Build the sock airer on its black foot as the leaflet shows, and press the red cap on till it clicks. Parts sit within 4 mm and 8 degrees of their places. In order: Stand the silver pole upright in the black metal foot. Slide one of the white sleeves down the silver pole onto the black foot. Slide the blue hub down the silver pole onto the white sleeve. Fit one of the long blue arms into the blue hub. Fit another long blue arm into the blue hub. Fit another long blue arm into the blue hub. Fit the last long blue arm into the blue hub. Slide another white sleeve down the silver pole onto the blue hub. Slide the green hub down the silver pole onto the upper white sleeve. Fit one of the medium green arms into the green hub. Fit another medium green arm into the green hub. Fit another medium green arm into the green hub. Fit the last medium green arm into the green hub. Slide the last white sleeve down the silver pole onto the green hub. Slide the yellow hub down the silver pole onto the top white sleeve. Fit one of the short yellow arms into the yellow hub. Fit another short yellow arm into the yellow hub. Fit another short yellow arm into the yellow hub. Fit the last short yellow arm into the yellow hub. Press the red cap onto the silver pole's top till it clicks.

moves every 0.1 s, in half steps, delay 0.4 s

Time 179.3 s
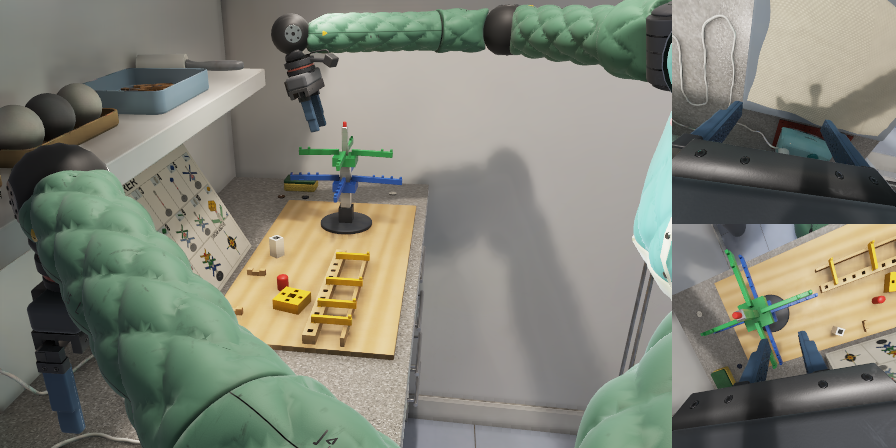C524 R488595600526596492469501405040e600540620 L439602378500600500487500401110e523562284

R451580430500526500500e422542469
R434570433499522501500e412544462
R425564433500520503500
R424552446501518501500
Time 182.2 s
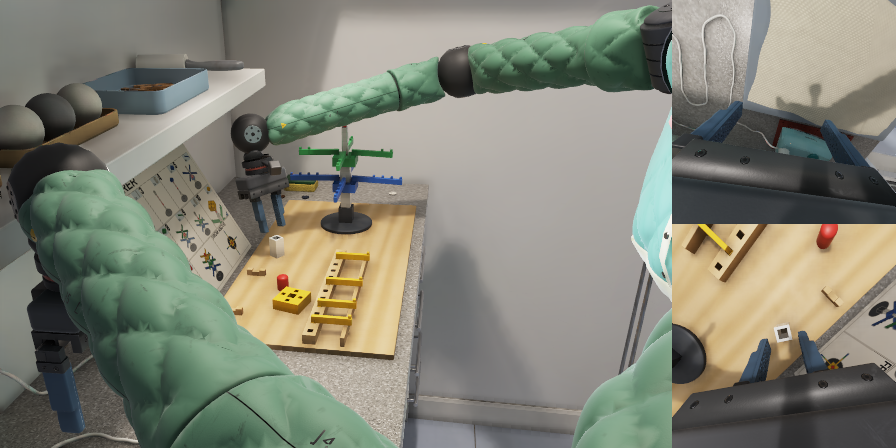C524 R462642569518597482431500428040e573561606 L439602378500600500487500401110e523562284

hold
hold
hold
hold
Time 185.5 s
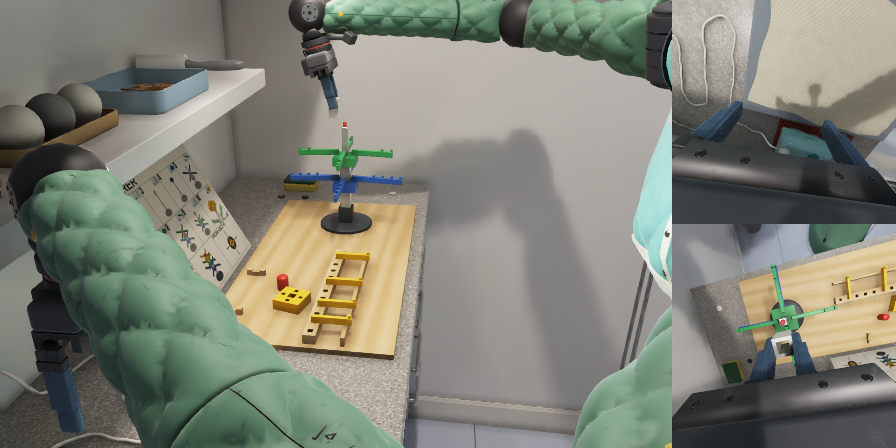C524 R497582612526596495483499401023e610536623 L438602379500600500487500401110e523561284

hold
hold
hold
hold
hold
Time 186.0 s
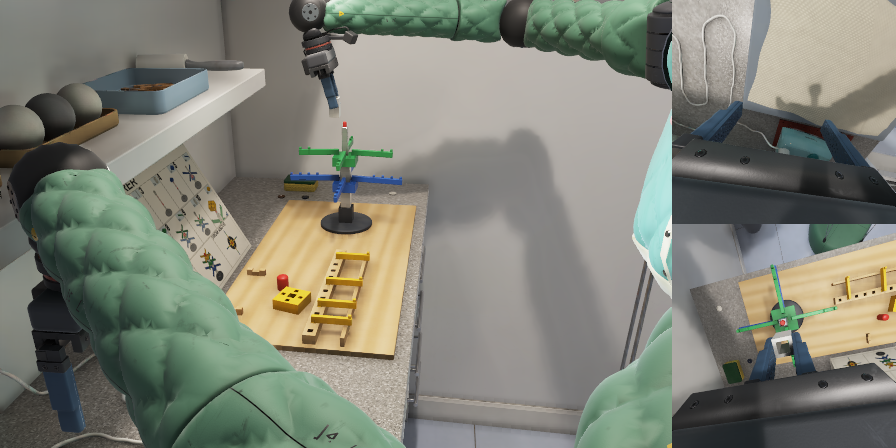C524 R497581612526596495483499401023e610536623 L439602378500600500487500401110e523561284

R517496494
R530498492
R531506494
R525514494
R515518495
R506518494
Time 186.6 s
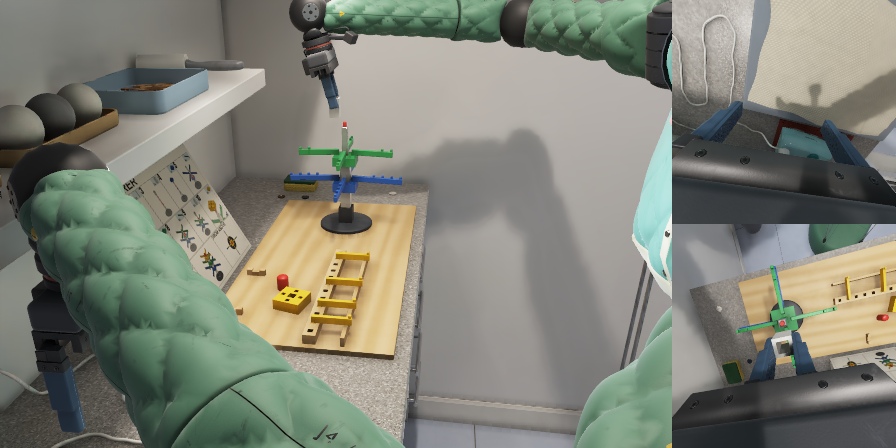C524 R498582611526596495484500401023e612536623 L438602378500600500487500401110e523561284

R501514496
R500508497
R503506497
R503504497
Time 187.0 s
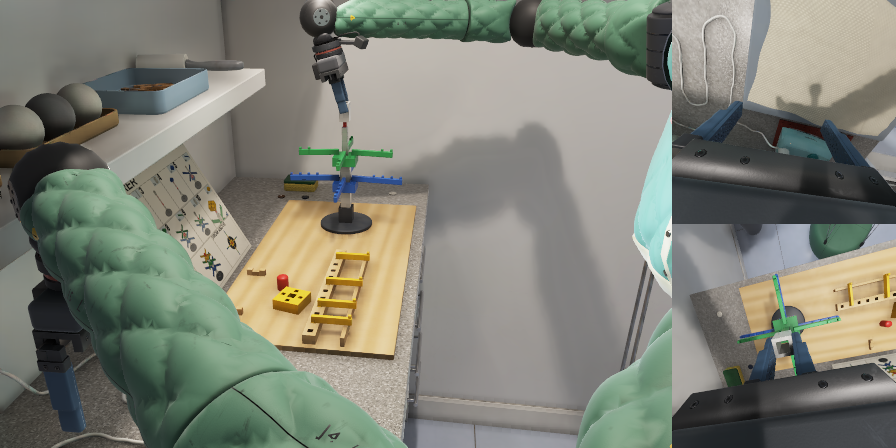C524 R503585611526597495483500401023e616536624 L439602378500600500487500401110e523561284

hold
R503498497
hold
hold
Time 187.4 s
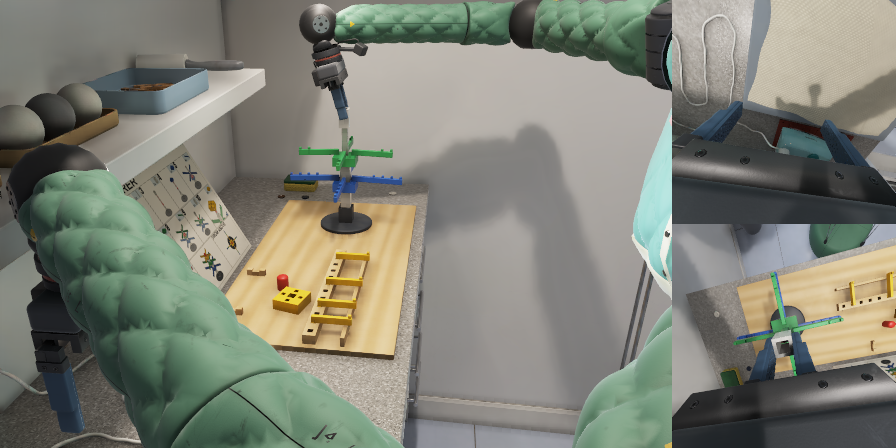C524 R503588611526596495483499401023e616537624 L438602378500600500487500401110e523561284

hold
hold
R503508497
R503526497
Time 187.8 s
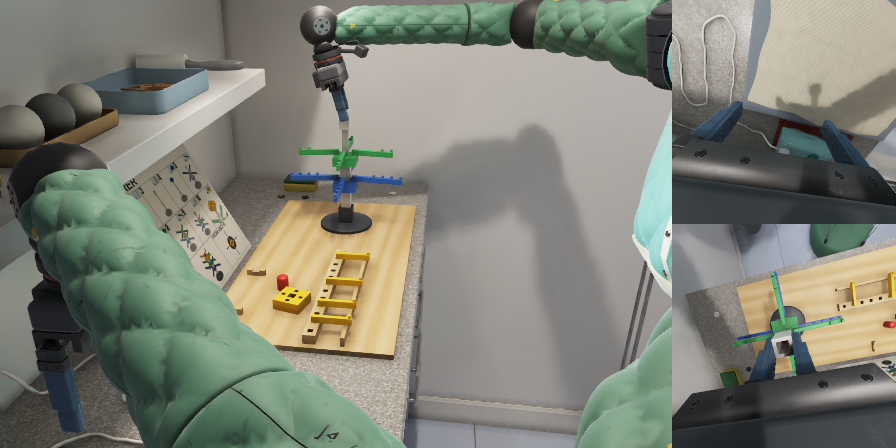C524 R503589611526596495483499401023e616537624 L439602378500600500487500401110e523561284

R504548499501500501500
R504560499
R503548497
R503536497
R503522497
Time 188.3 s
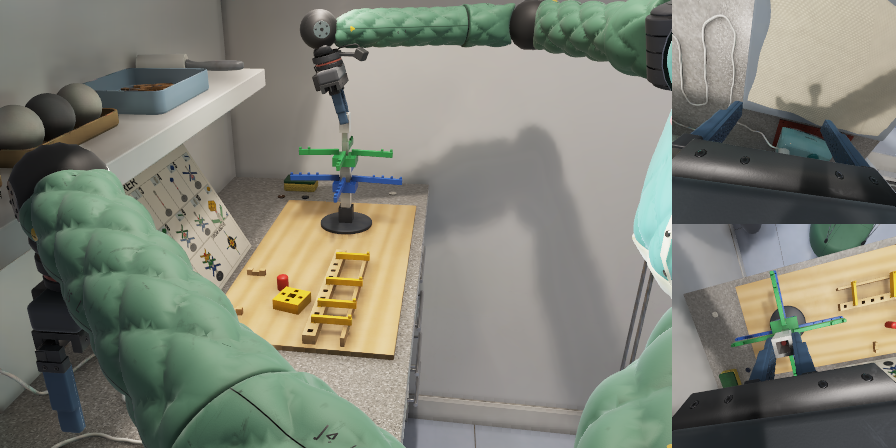C524 R503592611526596495483499401023e616538624 L439602378500600500487500401110e523561284

R503512497
hold
R503498497
hold
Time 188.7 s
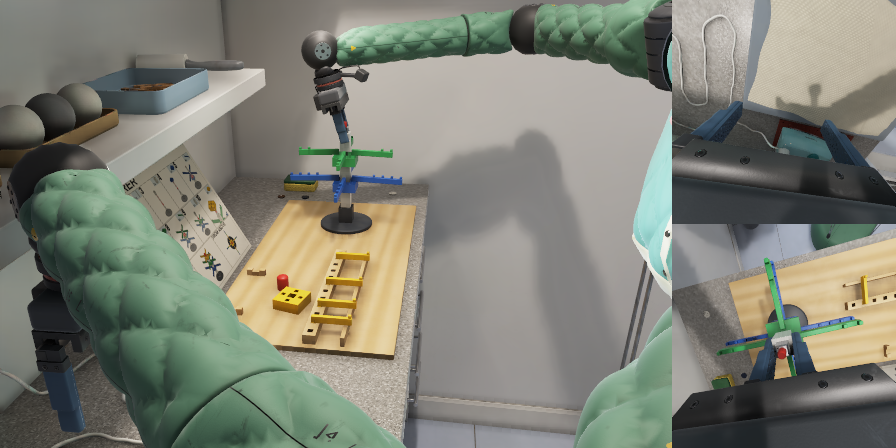C524 R503602611525597496484500401023e616540624 L439602379500600500487500401110e523561284

hold
R501498499500500500513
hold
hold
hold
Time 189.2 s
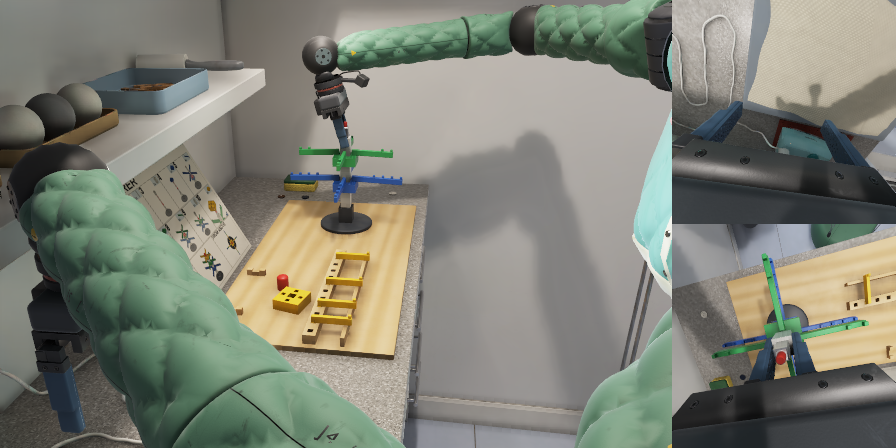C524 R503605611525597496483500401023e617541624 L439602378500600500487500401110e523561284

R503494497
R499484499
R493470499
R487448493500502500500
R483428489e462490494
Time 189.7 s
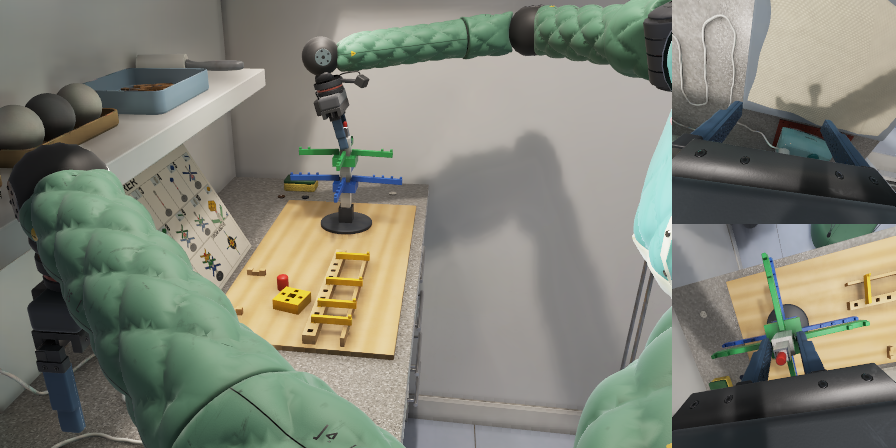C524 R503605611525597495484500401036e616541624 L438602379500600500487500401110e523561284

R480414481500502500500e462484494
R478410468500504500536
R477434452500506500500
R475466440500506500500
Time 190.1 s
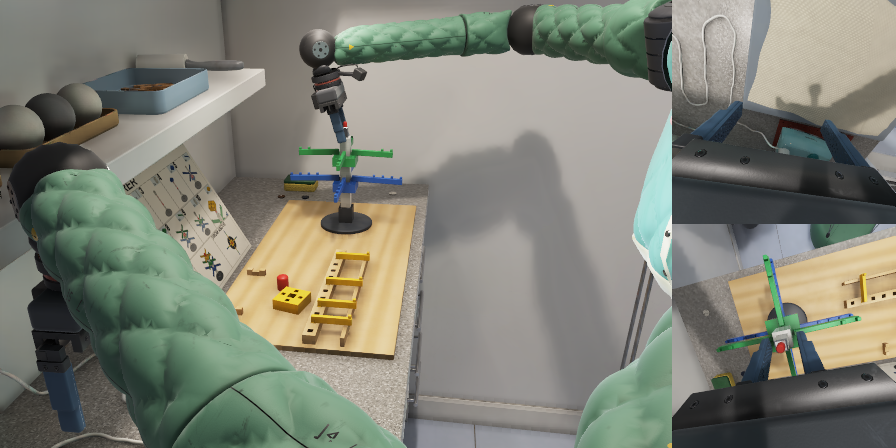C524 R502600611525597495483500401036e615540624 L439602378500600500487500401110e523561284

R479504430500506500500
R482530421500508500500
R482556415500508500500
R480572414500506500500
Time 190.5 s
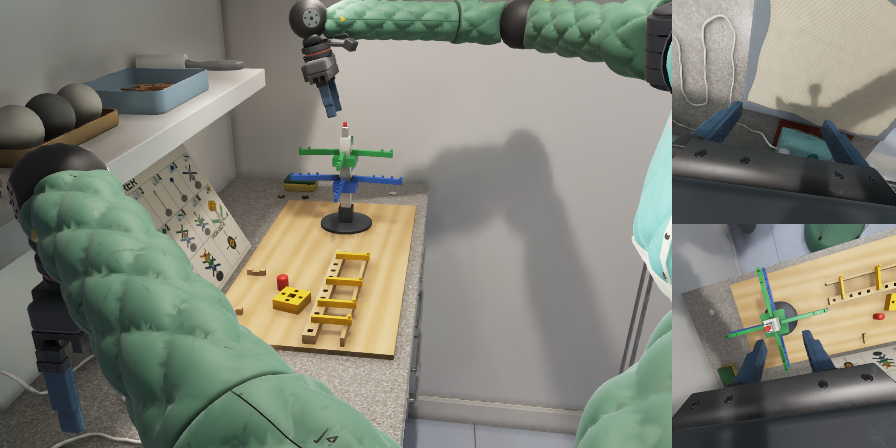C524 R496583604525597494480499402061e609537623 L439602378500600500487500401110e523562284

R480584411500506500500e442530480
R480586408500508500500e439532477
R480582408500508500500e436536474
R478582401499506501500e432542470
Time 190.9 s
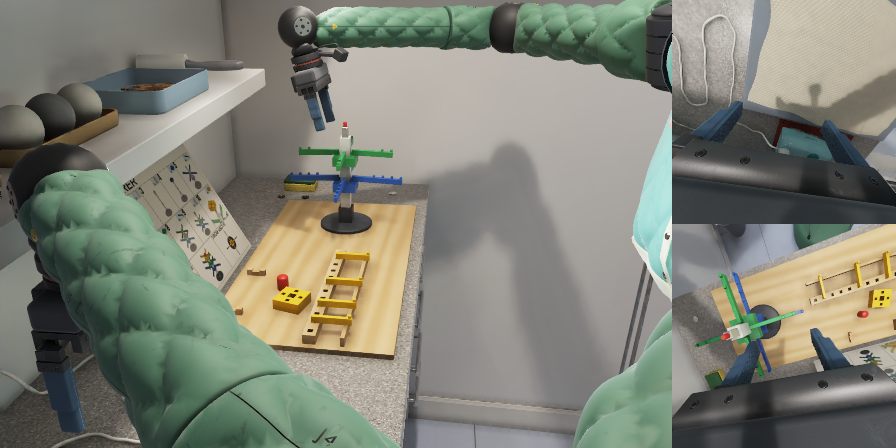C524 R492587591525597493475500403072e602539621 L439602378500600500487500401110e523562284

R476572399500506503500e427540466
R474562394500506500500
R474554389500506500500
R475550387500506500500
